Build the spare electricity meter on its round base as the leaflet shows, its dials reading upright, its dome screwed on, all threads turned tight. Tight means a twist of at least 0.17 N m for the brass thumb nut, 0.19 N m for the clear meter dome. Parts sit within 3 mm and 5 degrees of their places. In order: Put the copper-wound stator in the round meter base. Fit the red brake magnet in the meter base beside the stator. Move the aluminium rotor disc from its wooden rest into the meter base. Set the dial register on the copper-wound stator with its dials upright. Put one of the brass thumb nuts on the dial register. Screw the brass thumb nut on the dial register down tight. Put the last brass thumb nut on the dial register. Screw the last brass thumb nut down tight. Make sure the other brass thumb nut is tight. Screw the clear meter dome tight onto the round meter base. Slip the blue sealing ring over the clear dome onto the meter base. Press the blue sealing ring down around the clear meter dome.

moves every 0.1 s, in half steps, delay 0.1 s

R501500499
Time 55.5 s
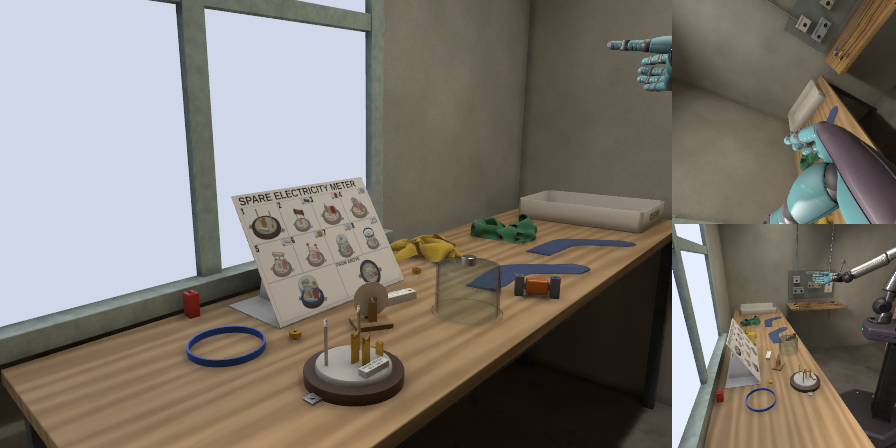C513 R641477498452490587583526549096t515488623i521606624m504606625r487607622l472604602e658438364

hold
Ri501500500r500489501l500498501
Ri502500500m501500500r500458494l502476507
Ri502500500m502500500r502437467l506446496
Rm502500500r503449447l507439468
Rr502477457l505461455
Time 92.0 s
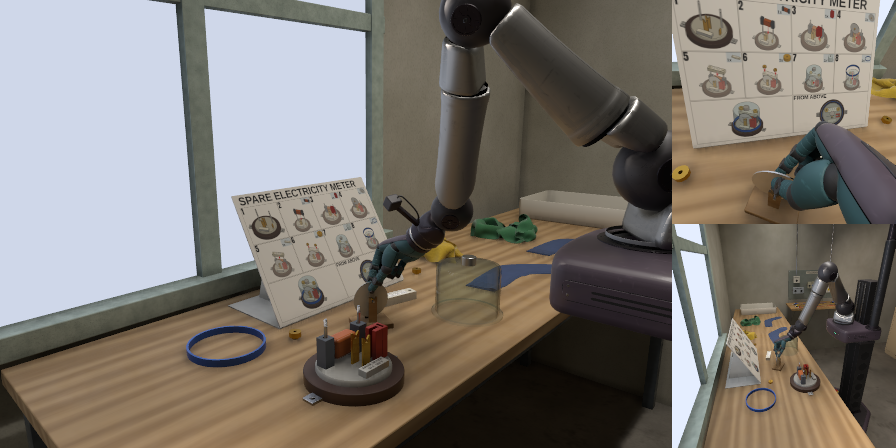C513 R519589499452587488475499597000t516540624i518552625m506543573r490540565l479539559e552466442

Rt503524489i504476488m500500497r500500497
Rm500500497r500500497l501500498
Rm500500497r500500497l501500498
R503486500m500500497r500500497l500500498
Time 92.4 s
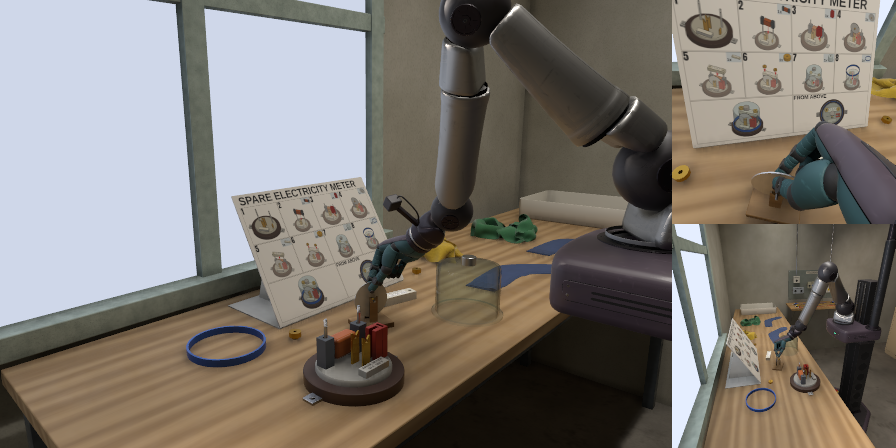C513 R519589499452587488475499597000t515541624i517551625m506543569r490540561l479539556e552466442

R503464500
R503430497m500500497r500501497l500500498
R503398491500498500500
R499380475500494500500m500500497l500501498
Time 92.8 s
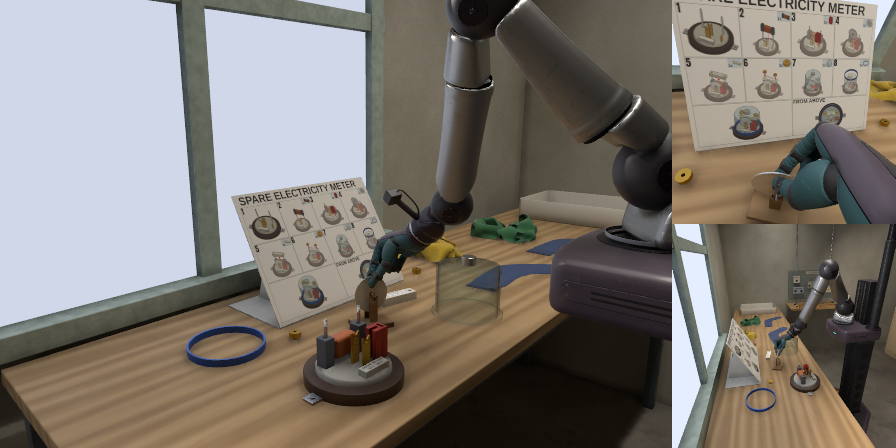C513 R519582498452587488475499597000t515541624i517551625m507544566r490540558l479540553e560458440

R495378446500490500500e628406450
R490394414500484500500m500501498r499501499e621424438
R486420386500480500500e604444430
R483448369500476500500m500501499r500501499l500501499e580464432
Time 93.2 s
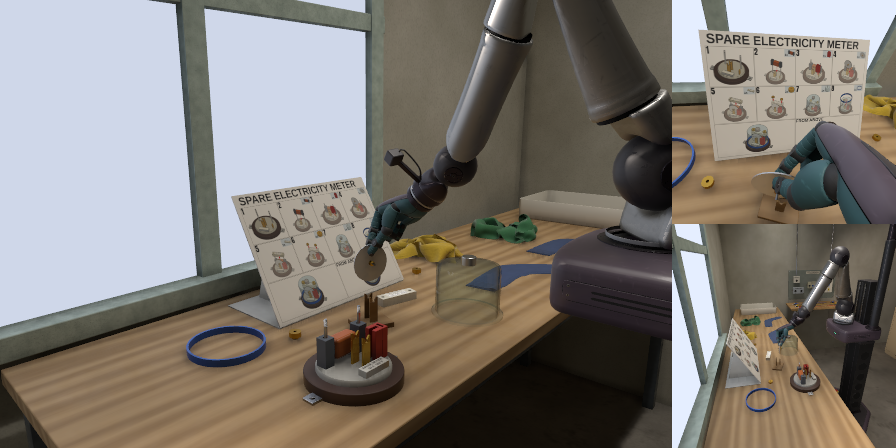C513 R518564489453587485469499595000t515541624i517551625m507544563r490541557l478540552e579445431

R481472359500474500500
R481492356500474500500
R482510355500474500500r499502499
R484532362500474500500
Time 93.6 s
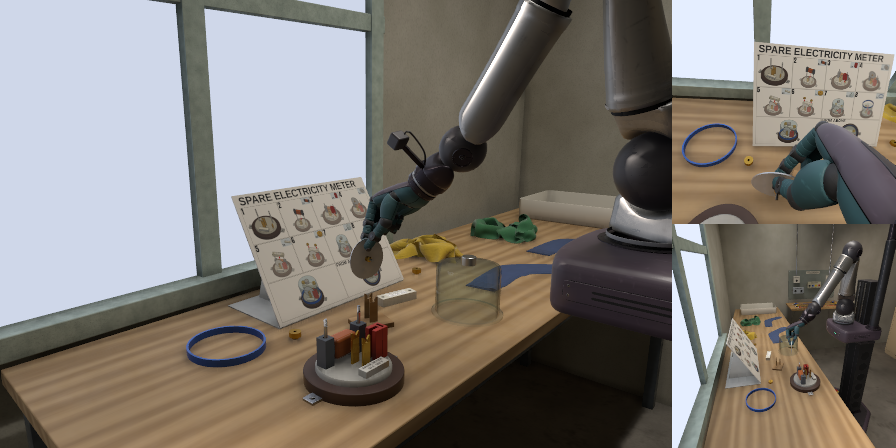C513 R514559466455587479456499590000t515541624i517551625m507545562r490542556l478541551e587442420

R484552373499476501500
R488560396499480501500
R492560427499486501500
R497546456e455536461
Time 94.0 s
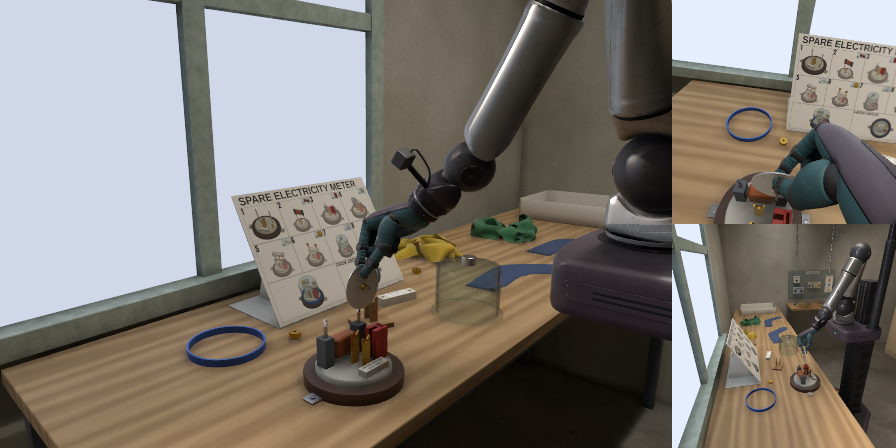C513 R511567446458587474445499583000t515541624i517551625m507545562r489543555l478541551e580447410

R499528480
R503512491500498500500
hold
hold
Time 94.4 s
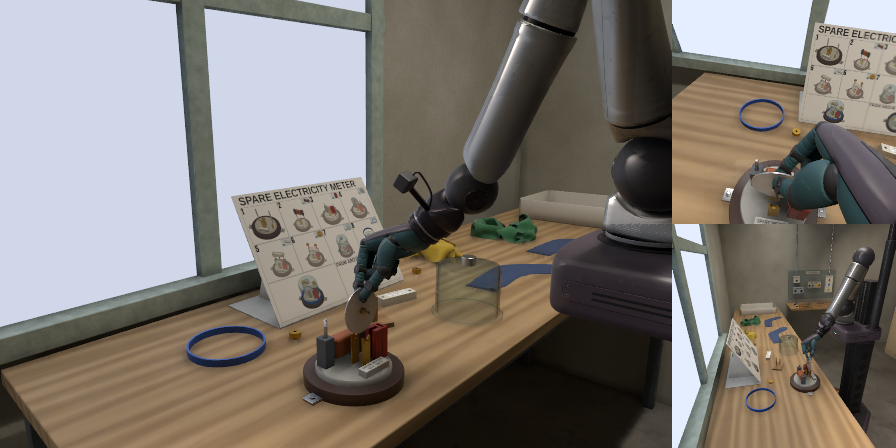C513 R511572442459587473443499582000t515541624i517551625m507545562r489543555l478541551e577450407

hold
R501498501
hold
R499498501
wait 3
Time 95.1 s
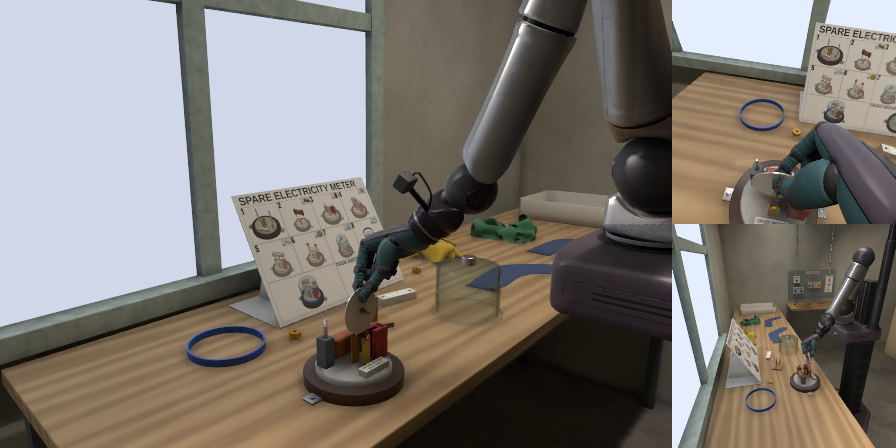C513 R511572442459587473443499582000t515541624i517551625m507545562r489543555l478541551e577450407

R501500499500500503500
R501506499
R501520499
R503532500
R501538501
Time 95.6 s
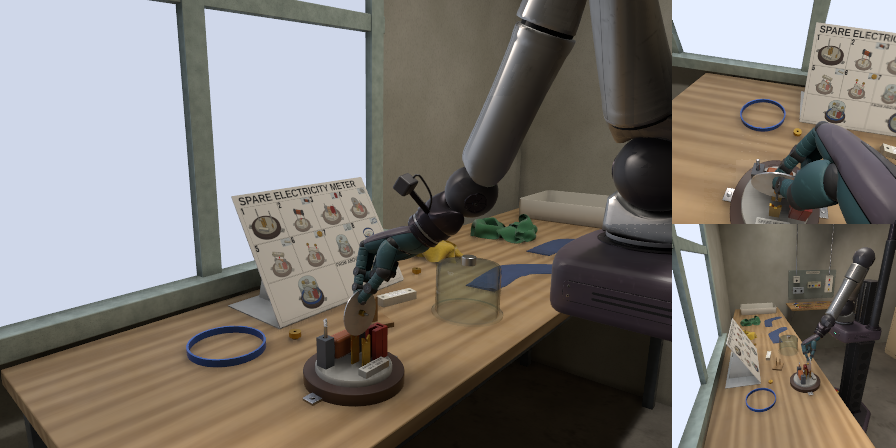C513 R511574442458586473443498582000t515541624i517551625m507545562r489543555l478541551e573453406

R503534500
R503524500
hold
hold
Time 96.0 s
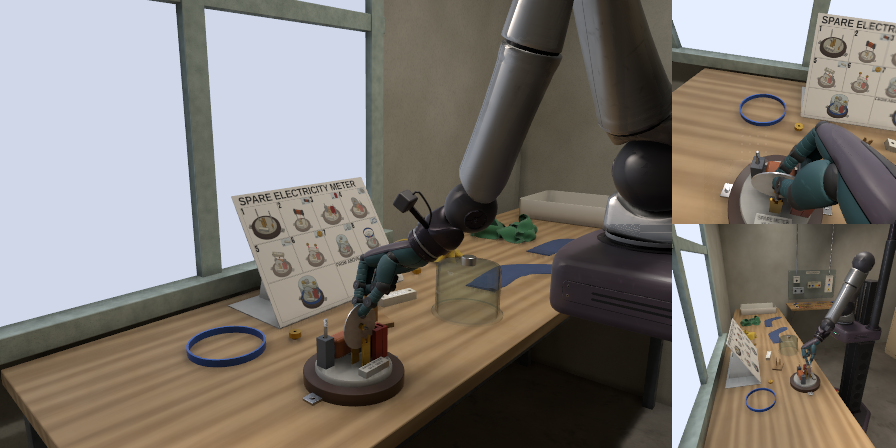C513 R511579442458586473443498582000t515541624i517551625m507545562r489543555l478541551e568457405

Rt505524489
hold
R501498501
R501504501
R501516501
R501526501
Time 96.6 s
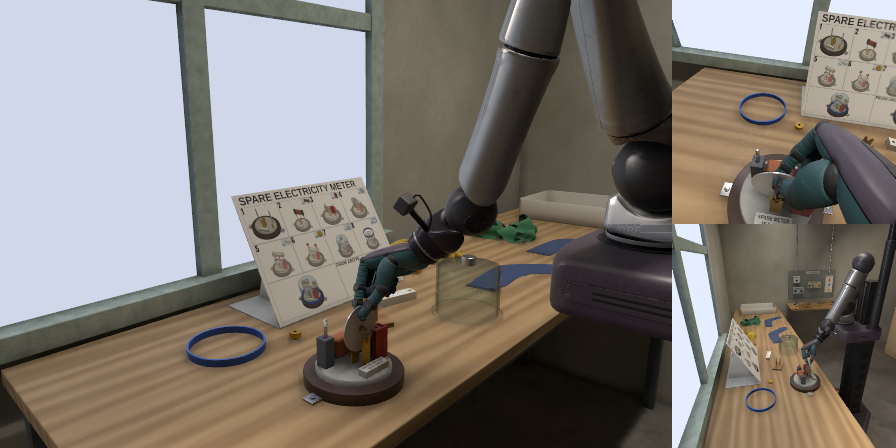C513 R511580442458586473443498582000t515541624i517551625m507545562r489543555l478541551e567457405

R501528501
R501522501
hold
Rt502512495i502488495
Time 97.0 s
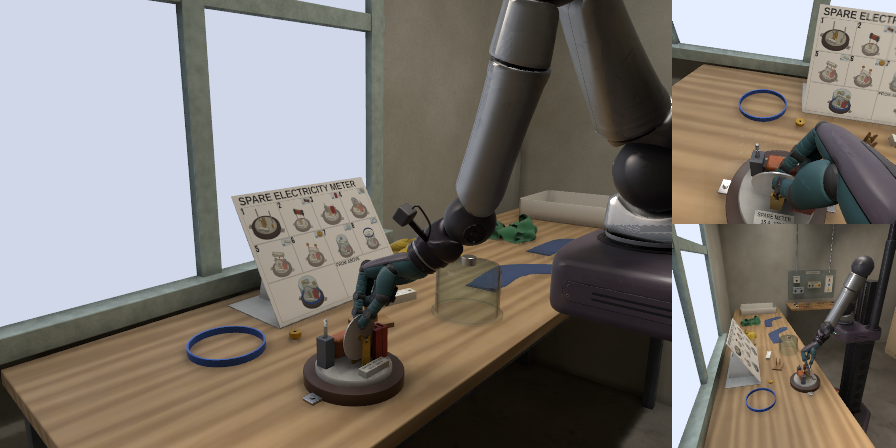C513 R510584442458586473443498582000t515541624i517551625m507545562r489543555l478541551e563461404

Rt499500500i500501500
Rt500498500i500502500
Rt500496500i499504500
Rt501492500i499509500m500500502r500499502l500499501
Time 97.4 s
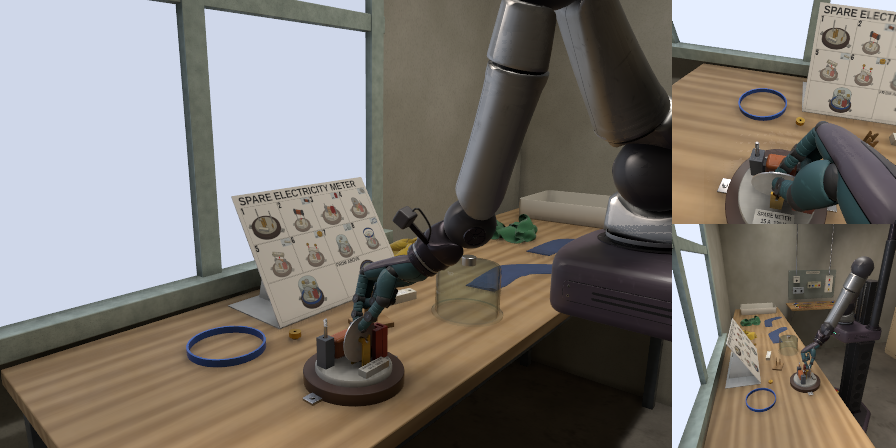C513 R510584442458586473443498582000t514539624i516554626m507545562r489543555l478541551e563461404

Rt501491500i499510499m500497504r501496503l501497503
Rt500495500i499507500m500499507r500499505l501498505
Ri500502500m500500504r500499504
R503494500m500500503r500500506
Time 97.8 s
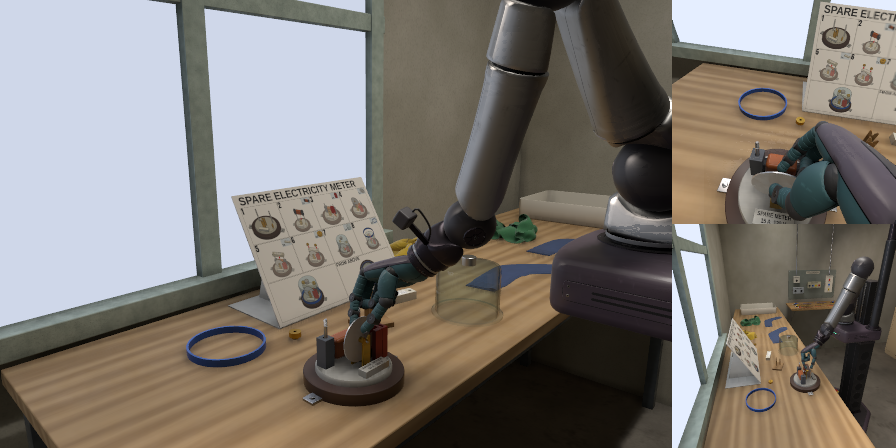C513 R510585442458586473443498582007t515531624i515563625m507543568r490541560l478539555e563461404

R503488500i500499500m500501504r500499505l500500502
R503484500
Rm499501503r500500502l500500502
Rm499500502
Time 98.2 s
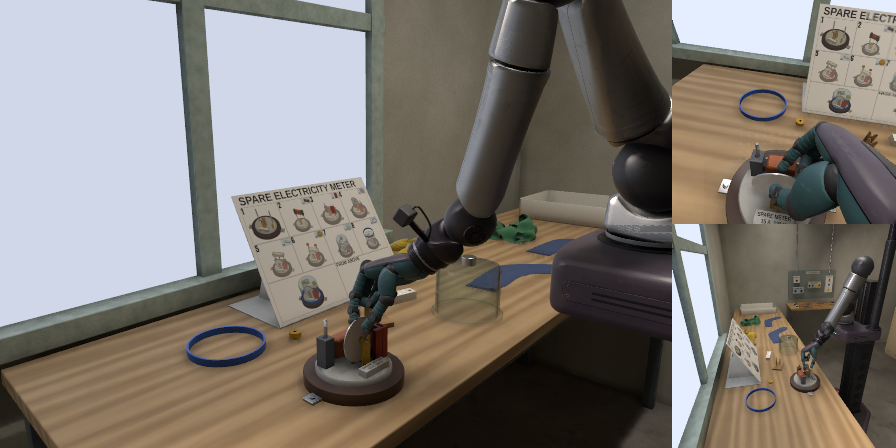C513 R510583442458586473443498582007t515531624i516562625m507544572r490540565l478539557e565460404

Rl501500502
Rm500500502
Rm500500501
hold
Rt500495501i500506501m500500504
Rt500482503i501519503m499502520
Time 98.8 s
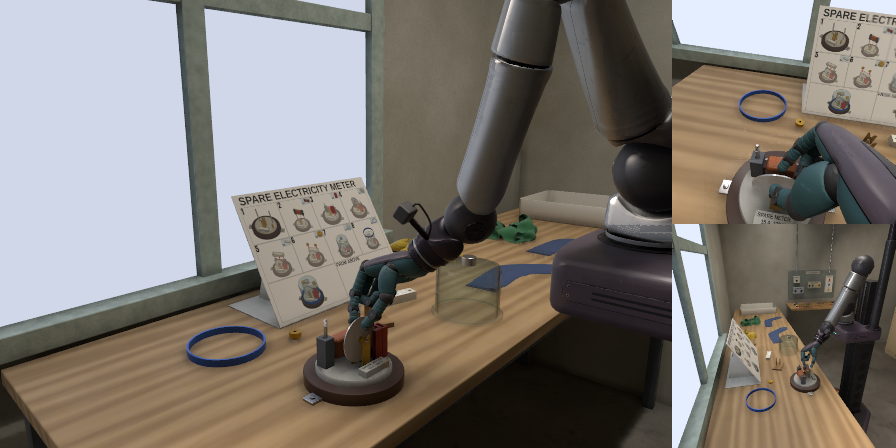C513 R510583442458586473443498582008t515531624i516564625m506544575r490540566l479539559e565459404

Rt500468502i503533502m498523542
Rt500464498i506535498m498556545
Rt501474496i504524496m500554528
Ri505511497m502542511
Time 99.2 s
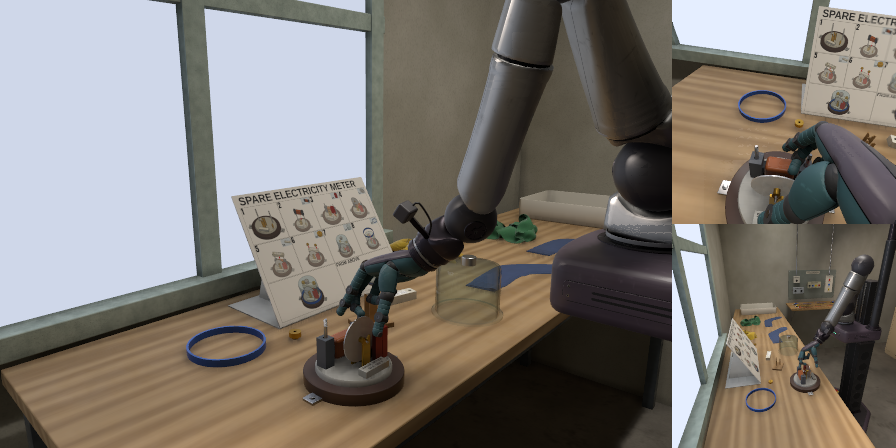C513 R511582442458586473443498582087t515493625i520602626m504589626r490540566l479539559e565459404

R501500501m502517500
hold
Rt500499500
R503498503500498500500t500510501i500492501m500495499
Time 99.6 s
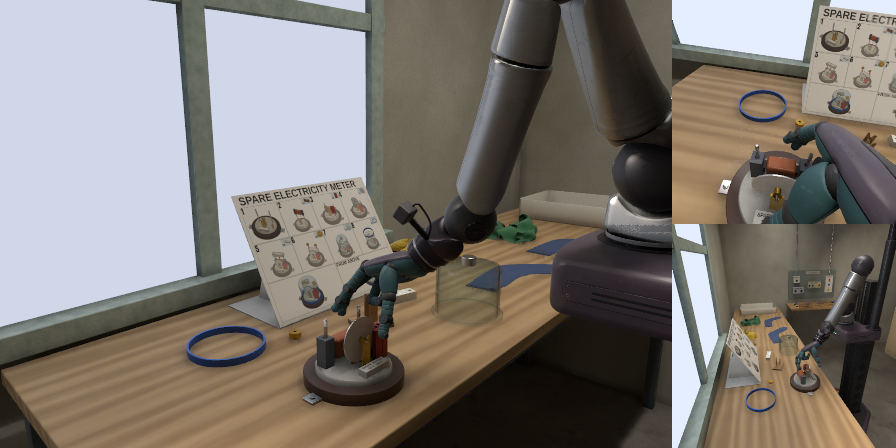C513 R511583442458586473443498582096t515488623i523606624m506606626r490540566l479539559e565459404

R505492513503488497500t500516501i500485501m500488499
R509488528504474496500t500514501i500486501m500488500e496484554
R514490549507456493500i500489500m500487501e488482592
R518498566508442491500t500509500i500489500m500487500e477488618
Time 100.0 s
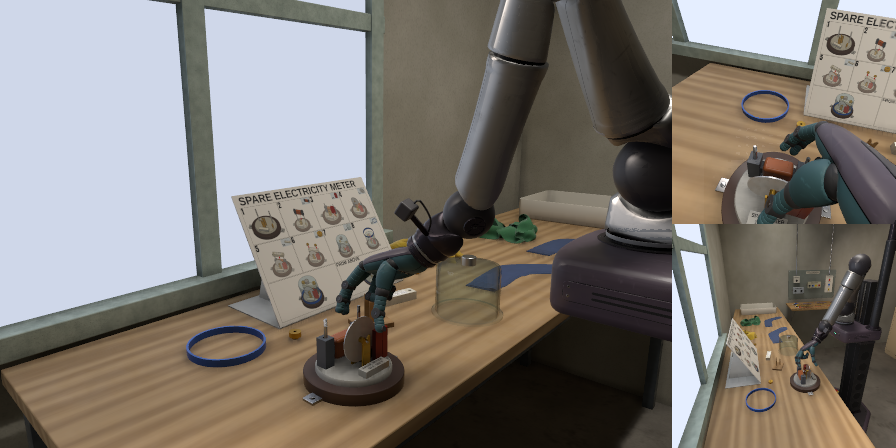C513 R512582445463588470434498575073t515503626i523589626m506592625r490540566l479539559e564457411

R519504573510432490500t500505499i500490500m500488500e476496628
R524508577510428490500t499500498i500490500m500488500e477506621
R525508578512426490500t500507499i500496500m500495500e480514607
R528508578514426491500t500509500i500496500m500496500e478520591
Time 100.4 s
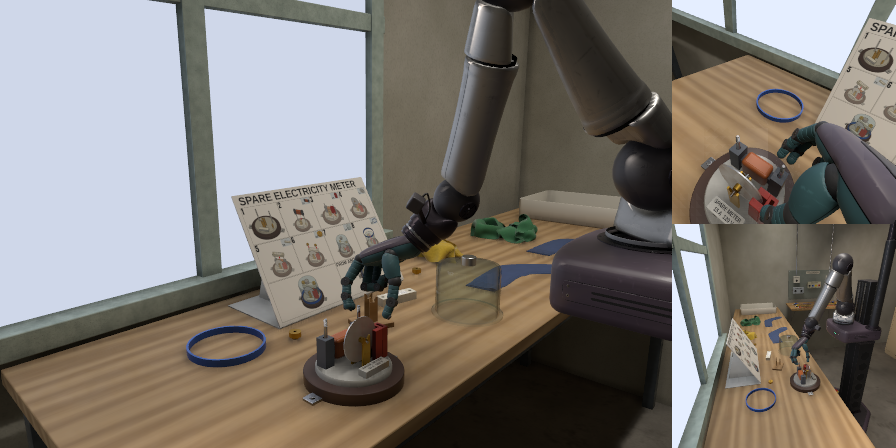C513 R515583457481591464410498544054t515509625i523577626m506578626r490540566l479539559e560458431

R527506577515426492500t500499500i500499500e477526577
R528508575514424494500t500509499i500492499m500492498r500500499l500500499e474532569
R528506575515424495500t500504500i500499500m500499500r500500501l500500501e474536560
R529506574514426497500t501514498i500494499m500495499r500500499l500500499
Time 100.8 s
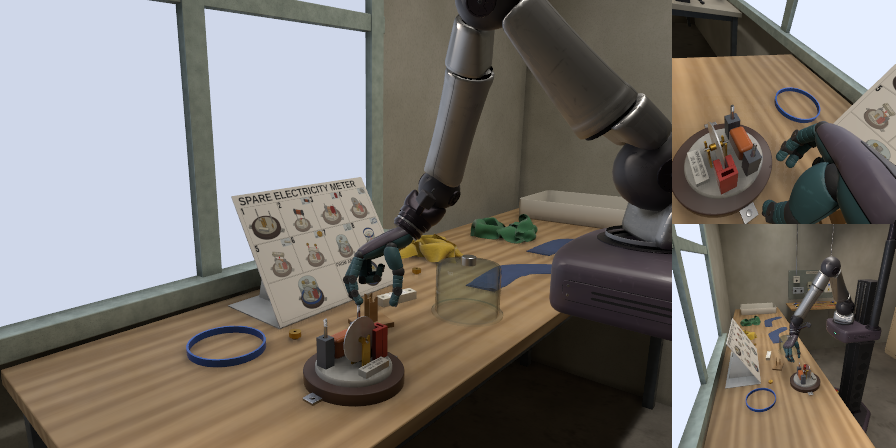C513 R519584470499595468400500503040t515518624i523572625m506573624r490540566l479539559e556462443

R529504574515426498500t499500500i500503500m500503501r500500501l500500501
R529504574516426501500t500498500
R528504575516426504500
R528504575514426505500t500498500
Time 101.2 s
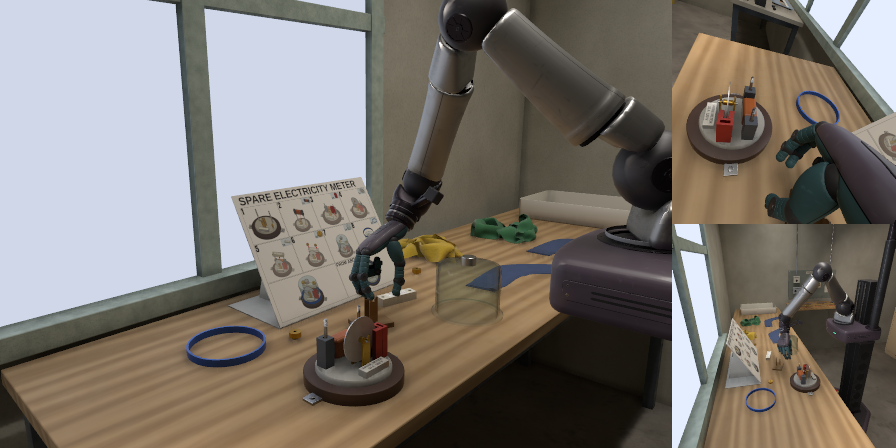C513 R524585483510597479407501462041t515519624i523575625m506575625r490540567l478539560e553468452

R529504574516426507500r500500499
R529504574514426508500
R529504574513426509500
R529506574512426511500
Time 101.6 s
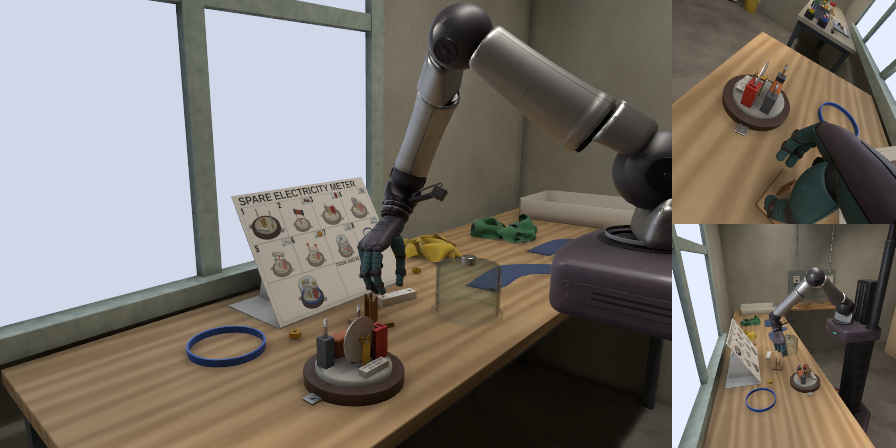C513 R528586495512599492431503428042t515518624i523575625m506575625r490540566l478539560e551474460

R531506575512426511500
R531508575510426512500
R531510575509426514500
R531512575506426514500
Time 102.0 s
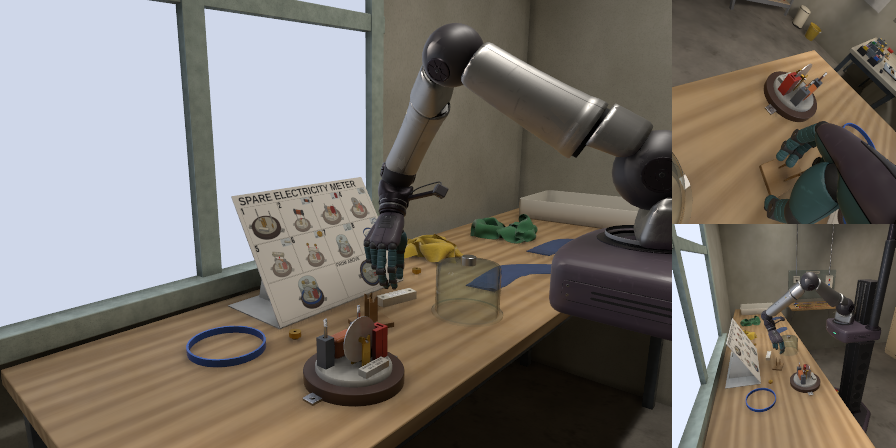C513 R533587508506600502466504406042t515518624i523575625m506576625r490540566l478539560e550480467

R532514577505426515500
R531516578503426514500
R532518580502426515500
R531522578501426517500
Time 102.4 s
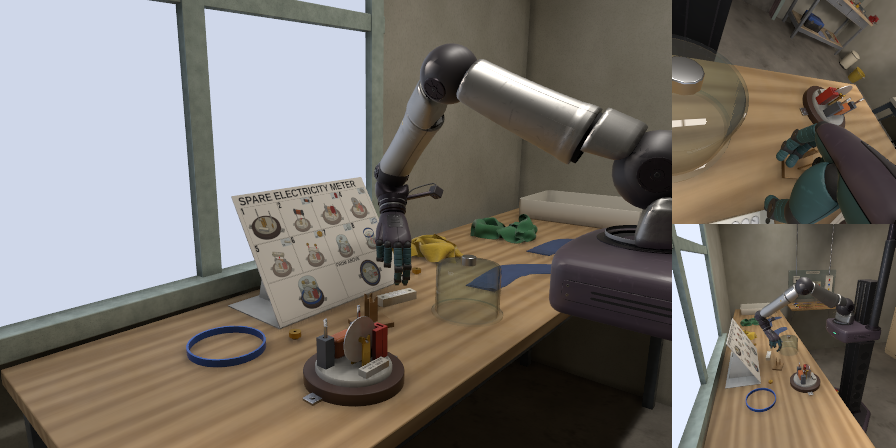C513 R537590521496600505507505400042t515518624i523575625m506576625r490540566l478539560e551488476

R532522577499426516500
R529526574498430514500
R525530559498444511500
R518534542497460509500
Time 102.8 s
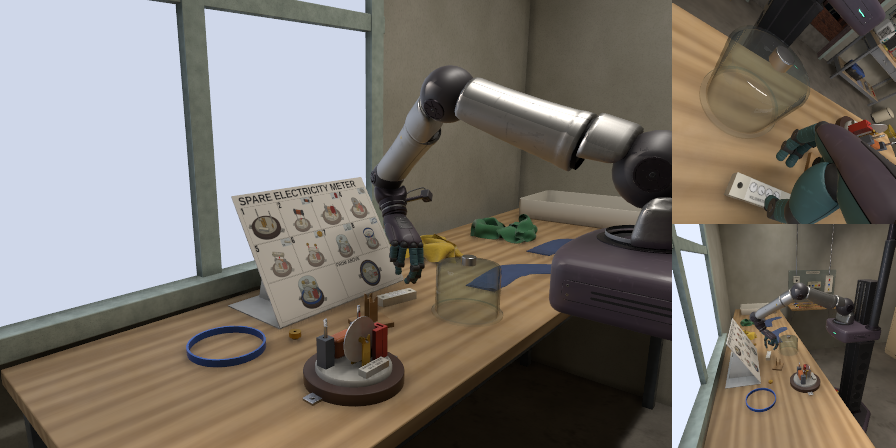C513 R541594533487599500544506411042t515518624i523575625m506576625r490540566l478539560e553496484

R509526522
R506514511500490503500
hold
hold
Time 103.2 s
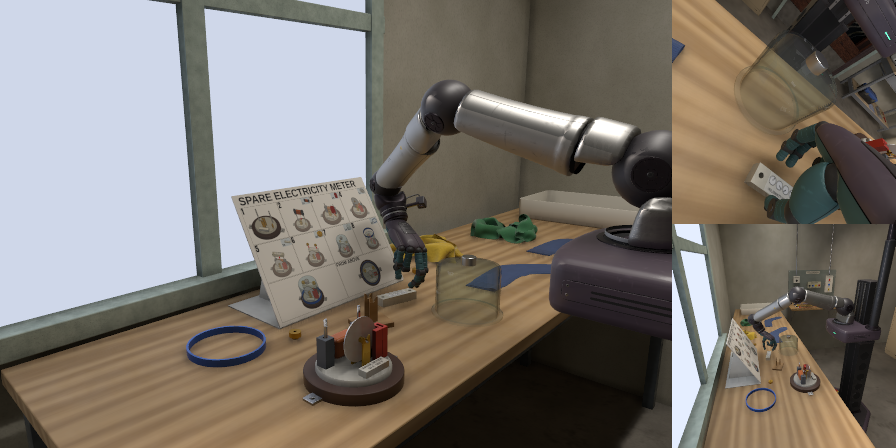C513 R542598536485599498553507415042t515518624i523575625m506576625r490540566l478539560e554500486

hold
R501498499
hold
R503498497
hold
R503498497
hold
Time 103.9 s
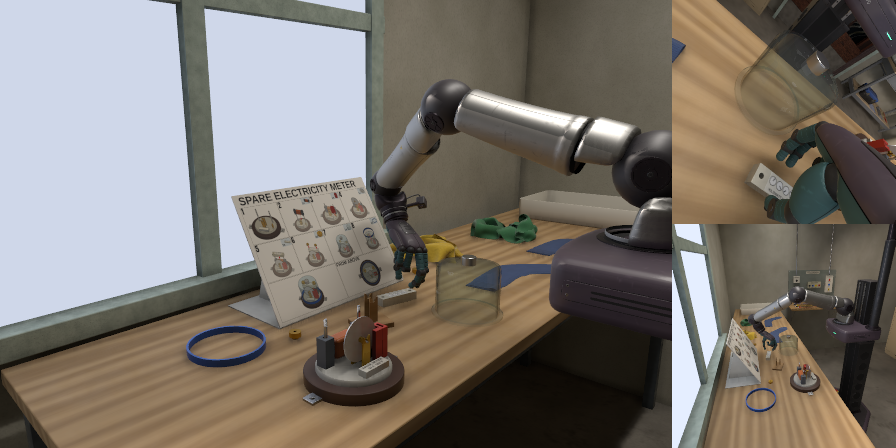C513 R542598535485599498553507415042t515518624i523575625m506576625r490540566l478539560e553499486

hold
R500518497
R500536497t500506500i500495500m500494500
R500550497t500512500i500489500m500488500
R501550499i500489500m500488500
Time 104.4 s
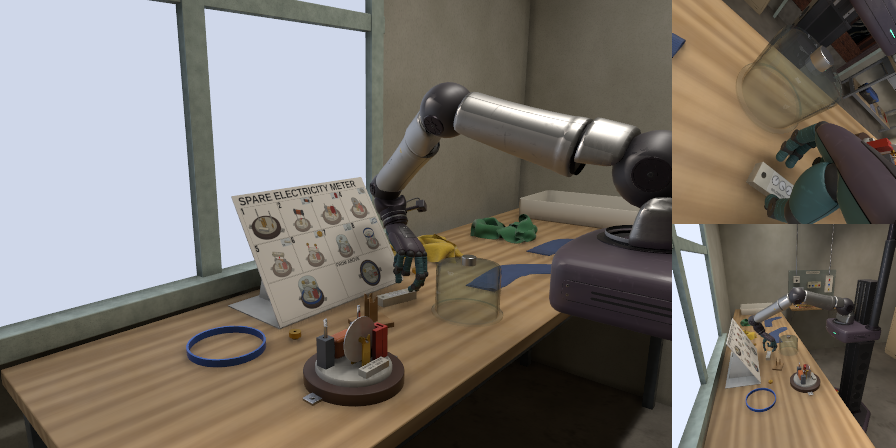C513 R542602535485599498553507415032t515523624i523570625m506570626r490540566l478539560e553502486

R501534499t500510500i500488500m500488500
R504520498t500499500i501500500m500499500
Rt501510497i500497498m500496497r500500499l501500499
Rt502521493i499493497m500492495r500500497l501500497
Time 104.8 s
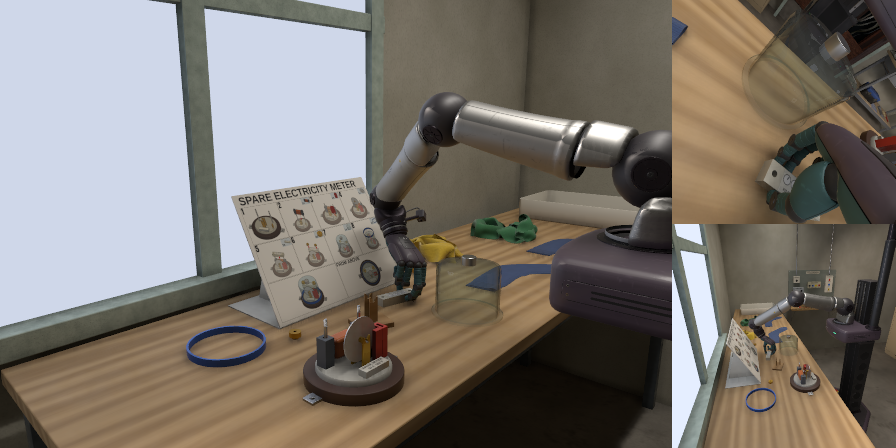C513 R542606535485599498553507415025t515525625i524565625m506565626r490540566l479539560e553505487

Rt503528491i498489497m500489495
Rt503525491i498489497r500500497l501500497
Rt503525491i498488496m499488495r500500497l501500497
hold
